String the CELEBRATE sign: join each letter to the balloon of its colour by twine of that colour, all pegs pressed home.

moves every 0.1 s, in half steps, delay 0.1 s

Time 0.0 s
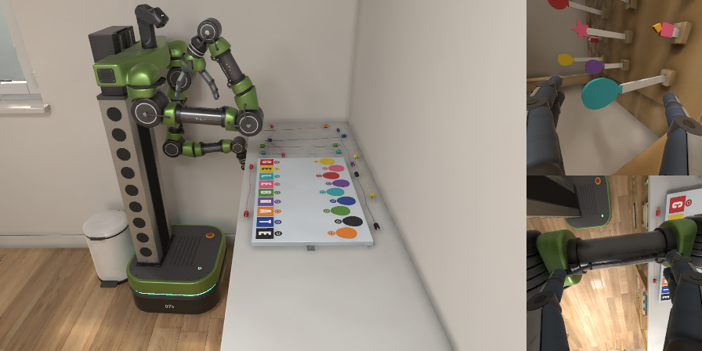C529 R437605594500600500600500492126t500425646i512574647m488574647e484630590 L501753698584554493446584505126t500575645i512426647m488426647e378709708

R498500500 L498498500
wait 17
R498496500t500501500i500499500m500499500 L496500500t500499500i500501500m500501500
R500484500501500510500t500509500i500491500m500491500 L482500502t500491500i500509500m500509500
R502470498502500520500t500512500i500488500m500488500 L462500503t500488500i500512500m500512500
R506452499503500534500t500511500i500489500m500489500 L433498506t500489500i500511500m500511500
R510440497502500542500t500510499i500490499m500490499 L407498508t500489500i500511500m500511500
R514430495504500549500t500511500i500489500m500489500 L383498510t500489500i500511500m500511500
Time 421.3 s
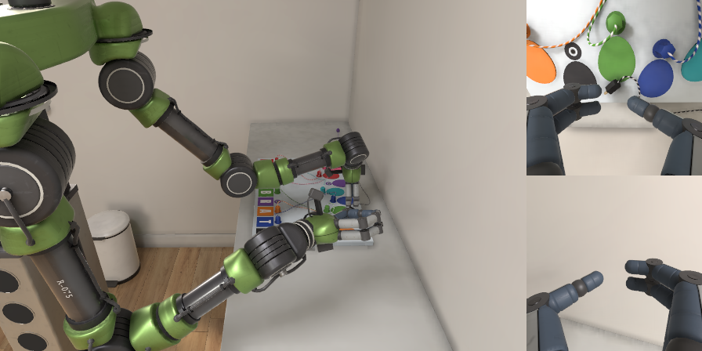C529 R554610406598482509502464407025t500479630i512521631m488521630e423651366 L569675516507600496522503597030t500524629i512477631m488477631e477630486

L498486500502552500500
L498488500502552500500
L498488500502552500500
L498488500502552500500
L496488500502552502500
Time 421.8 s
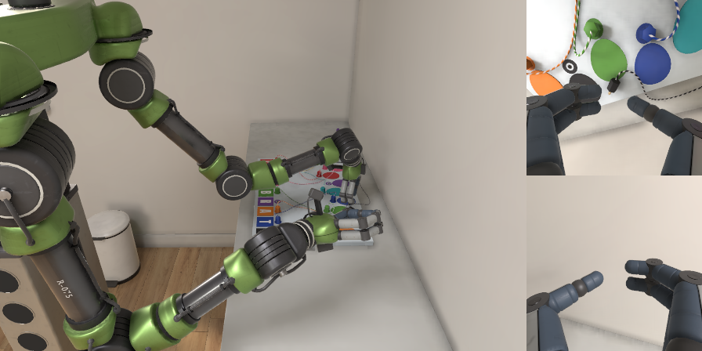C529 R554610406598482509502464407025t500479630i512521631m488521630e423651366 L569673516505600495555502584030t500524629i512477631m488477631e473633486

L496488500502550500500
L494490499502544500500
L496492500502536500500
L496492500502530500500
hold
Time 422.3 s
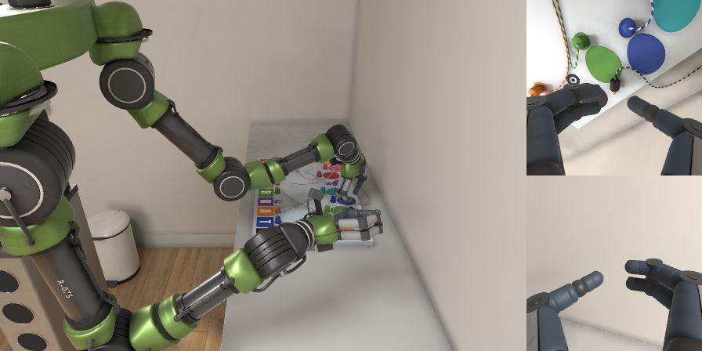C529 R554610406598482509502464407025t500479630i512521631m488521630e423651366 L569671516502600495575501566030t500524629i512477631m488477631e472634487

hold
hold
L498498500
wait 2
L498510500500510500500
L500522500500518500500
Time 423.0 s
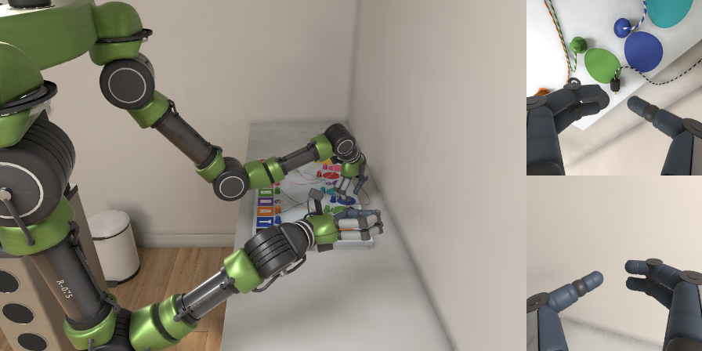C529 R554610406598482509502464407025t500479630i512521631m488521630e423651366 L568671516502600495579501561030t500524629i512477631m488477631e471634488

L500532500498524500500
L502538500498524498500
L500546500498518498500
L500552500
L498548498
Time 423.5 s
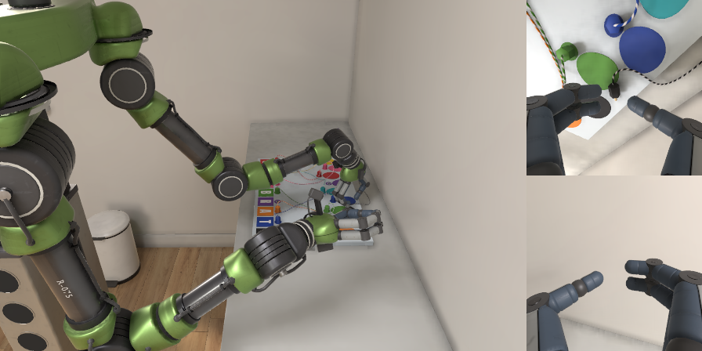C529 R554610406598482509502464407025t500479630i512521631m488521630e423651366 L569678517502600494587501550030t500524629i512477631m488477631e470635489

L498536498
L498524498
L498514498
L498508500
hold
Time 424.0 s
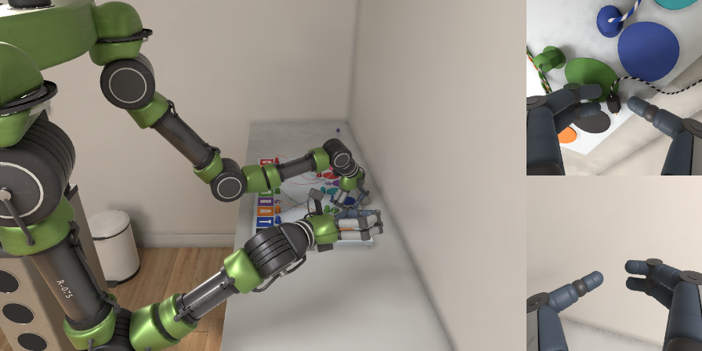C529 R554610406598482509502464407025t500479630i512521631m488521630e423651366 L569685516502600494587501549030t500524629i512477631m488477631e469635488

hold
hold
Lt500495500i500505500m500505500
hold
Lm500505500
Lt500495501i500504501m500505500
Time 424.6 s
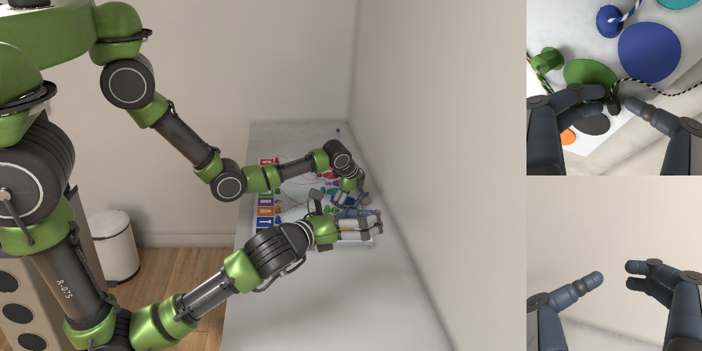C529 R554610406598482509502464407025t500479630i512521631m488521630e423651366 L569685517502600494587501549021t500520629i512482630m488481631e469635489

Lt500495500i500504501m500505500
Lt500495500i500504501m500505500
Lt500495500i500505500m500505500
Lt500495500i500505500m500505500
Lt500501500i500505500m500500499
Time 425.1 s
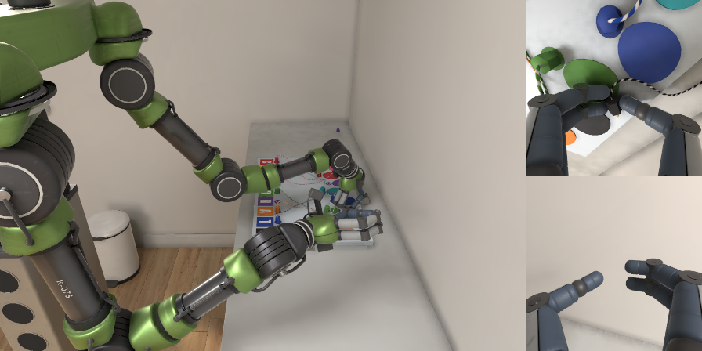C529 R554610406598482509502464407025t500479630i512521631m488521630e423651366 L569685517502600494587501549011t500514630i512487630m488486631e469635489

Lt500501499i500505500
Li500505500m500500499
L498500498i500505500
Li500505500
Li500505500
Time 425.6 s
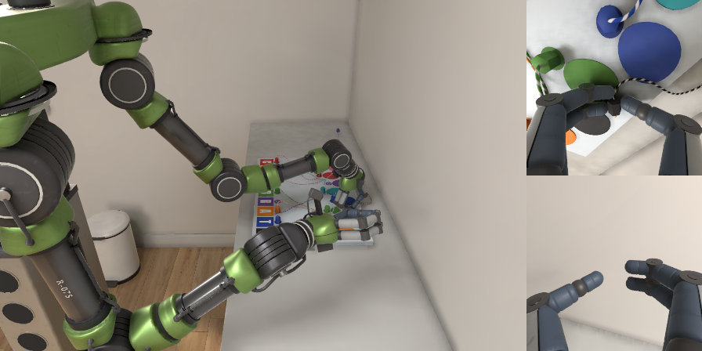C529 R554610406598482509502464407025t500479630i512521631m488521630e423651366 L569685517502600494587501549010t500516630i512492631m488486631e469635489

Li500505500
Li500505500
Li500505500
Lt500497499i500501499m500502499
Lt500495498i500502498m500504499
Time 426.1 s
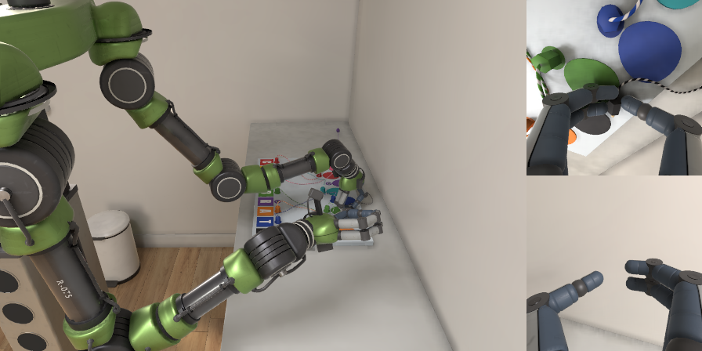C529 R554610406598482509502464407025t500479630i512521631m488521630e423651366 L569685516502600494587501549008t500516630i512496631m488486631e469635488

Lt500495497m500504498
L498496500i500503498
L498486500
L498468504498498500500t500496498
L499442508492492497500
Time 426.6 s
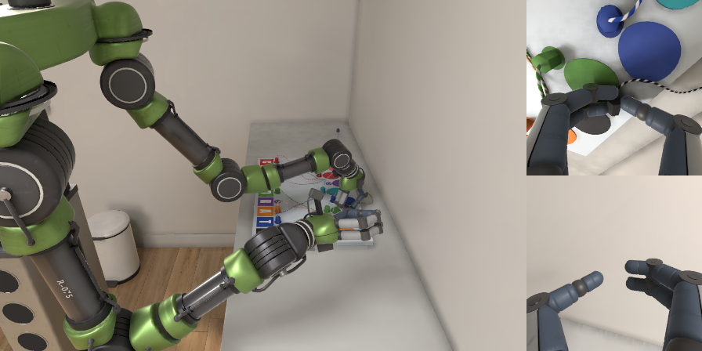C529 R554610406598482509502464407025t500479630i512521631m488521630e423651366 L569684517502600494587501549007t500515629i512496630m488487630e469635489

L498414520487484493500
L497388534481476490500
L496372550477472488500
L496364564473470486500
L497366578473468486500
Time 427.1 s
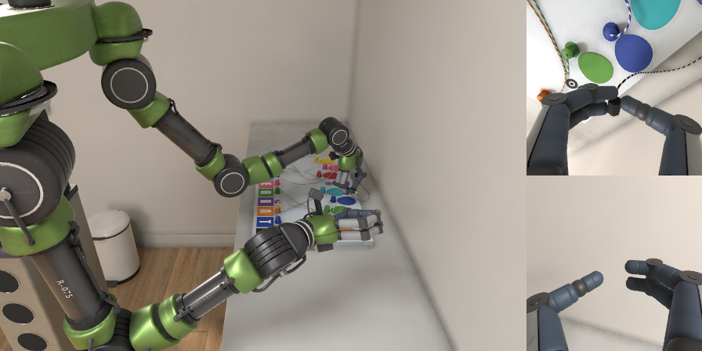C529 R554610406598482509502464407025t500479630i512521631m488521630e423651366 L569664523510598483579503561007t500515629i512496630m488487630e471633494

L496370588473468486500
L496374594473470486500
L495378598475470484500
L495380600475470484500
L495382602475470484500
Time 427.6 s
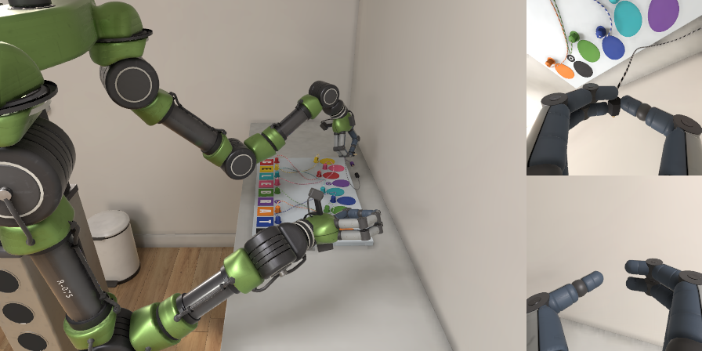C529 R554610406598482509502464407025t500479630i512521631m488521630e423651366 L569639541525592469566507575007t500515629i512496630m488487630e476625507

L495382602475470484500
L495382600475470484500
L495380600475470484500
L495380598475470484500
L496378596475470484500
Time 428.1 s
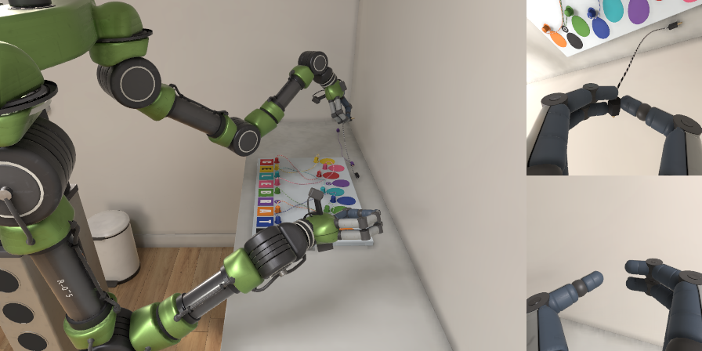C529 R554610406598482509502464407025t500479630i512521631m488521630e423651366 L569617561542582461550515585007t500515629i512496630m488487630e479612522

L494376592475470484500
L495376584475472484500
L496380574477474484500
L497392562479476484500
L496406550483478486500
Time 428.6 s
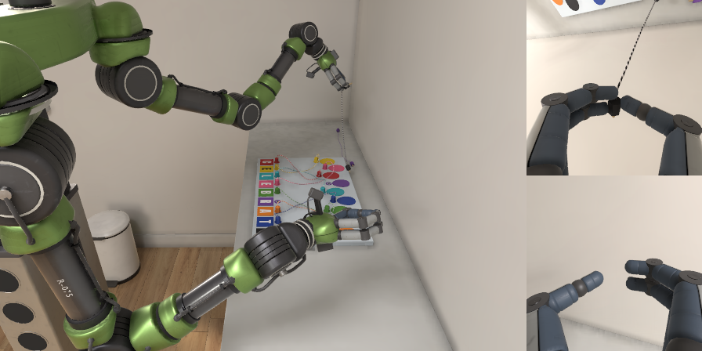C529 R554610406598482509502464407025t500479630i512521631m488521630e423651366 L569593577557570458536525590007t500515629i512496630m488487630e479597534

L495430536487484491500
L496456520
hold
hold
hold
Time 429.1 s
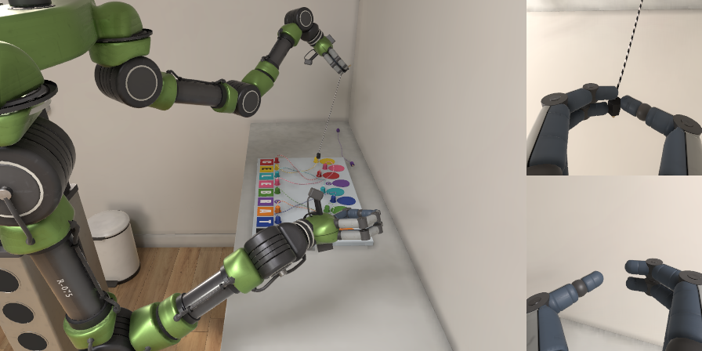C529 R554610406598482509502464407025t500479630i512521631m488521630e423651366 L570585582563565458531529591007t500515629i512496630m488487630e479591538

L496498498
hold
hold
hold
hold
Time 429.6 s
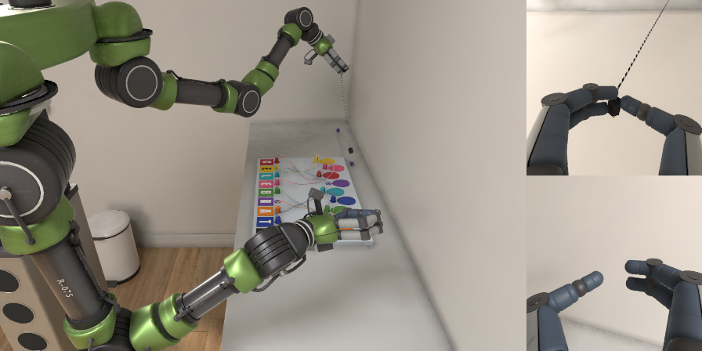C529 R554610406598482509502464407025t500479630i512521631m488521630e423651366 L569585582563565458531529591007t500515629i512496630m488487630e479592538

L496498496
hold
hold
hold
hold
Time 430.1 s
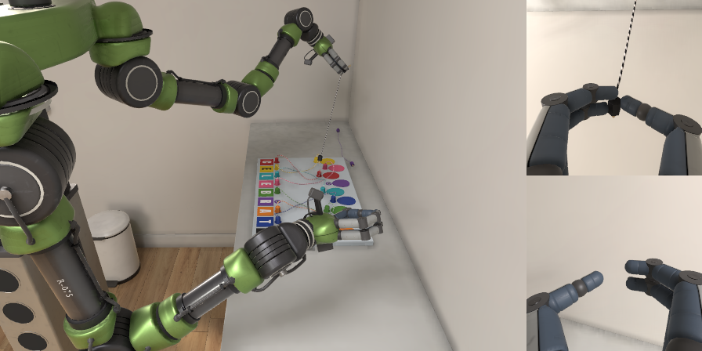C529 R554610406598482509502464407025t500479630i512521631m488521630e423651366 L569585582563566458531529591007t500515629i512496630m488487630e479592538

hold
hold
B499501500
B492506500
B480515501
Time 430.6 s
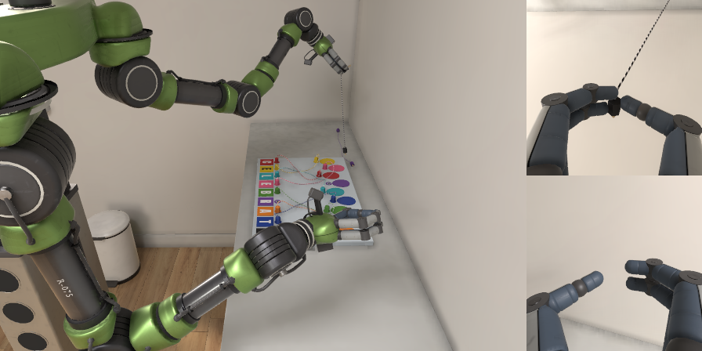C529 R554610406598482509502464407025t500479630i512521631m488521630e423651366 L569585582563566458531529591007t500515629i512496630m488487630e479592538

B469524501
B464528501
B467526501
B477518501
hold
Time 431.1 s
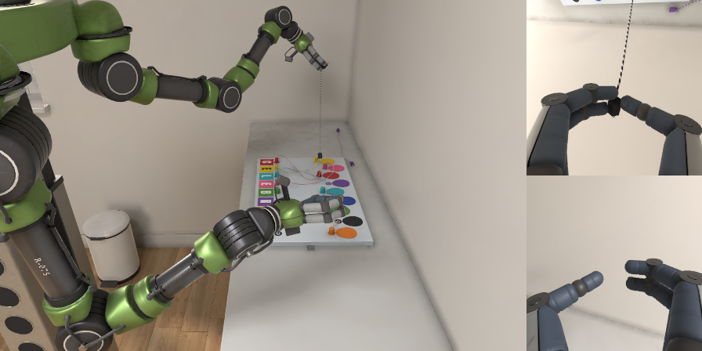C529 R537609421598482509502463407025t500478630i512521631m488521630e409651378 L551584597563565458531529591007t500515629i512496630m488487630e465592550

hold
hold
hold
hold
hold
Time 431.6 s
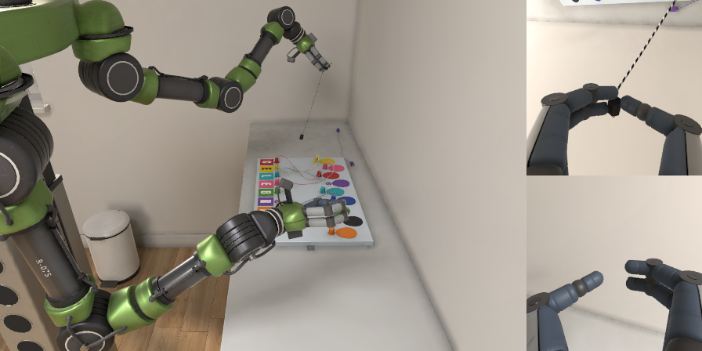C529 R540611418598483509502464407025t500479630i512521631m488521630e408651379 L555585594562566458531528591007t500515629i512496630m488487630e463592551

hold
hold
hold
hold
hold
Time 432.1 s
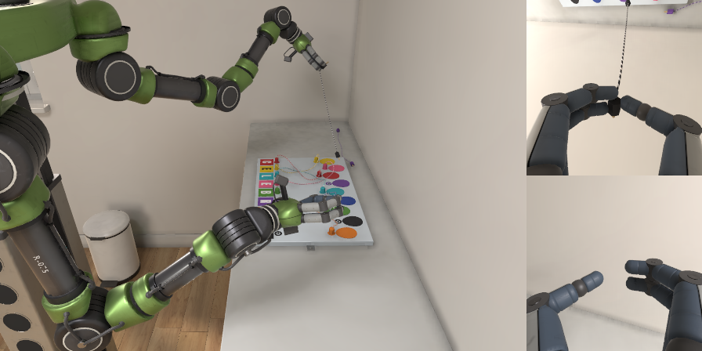C529 R538611420598482509502464407025t500479630i512521631m488521630e408651380 L553585596563566458530529591007t500515629i512496630m488487630e463592551

hold
hold
hold
hold
hold
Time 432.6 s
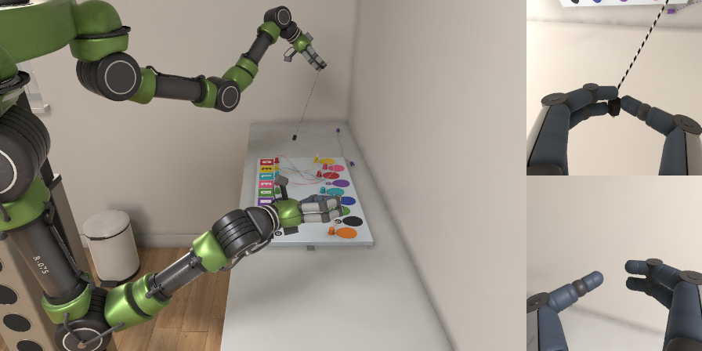C529 R538610420598482509502464407025t500479630i512521631m488521630e408651380 L552585596563565458530529591007t500515629i512496630m488487630e463592552

hold
hold
hold
L488498473492502497500
L479498444482504494500
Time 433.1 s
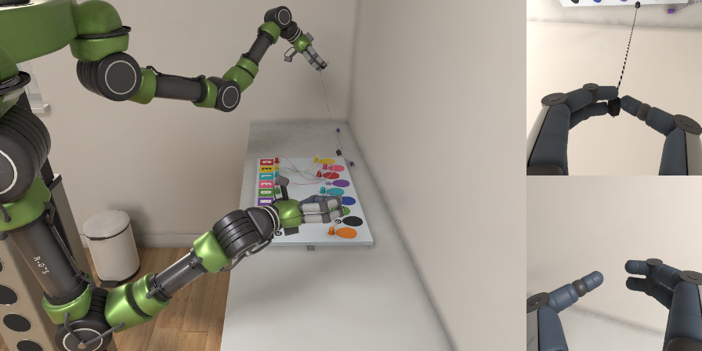C529 R538610420598482509502464407025t500479630i512521631m488521630e408651380 L553585595563565458531529591007t500515629i512496630m488487630e463592551

L464500408469508489500
L454500384461510487500
L445500367455512486500
L442500358453514486500
L443502354451514488500
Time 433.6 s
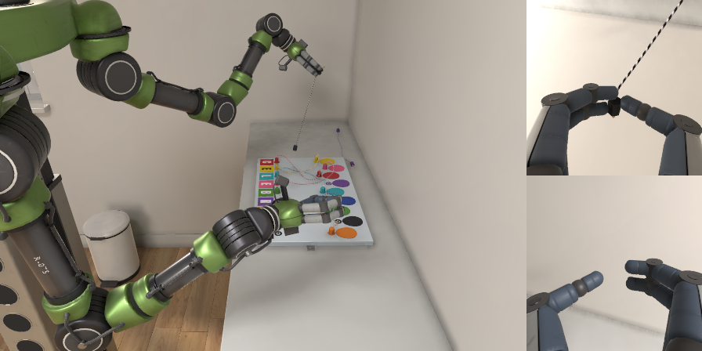C529 R538610420598482509502464407025t500479630i512521631m488521630e408651380 L545585574565548441538547580007t500515629i512496630m488487630e457607546

L443502354451514488500
L445502355451514490500
L445502353453514490500
L445502353453514492500
L445502353452514496500
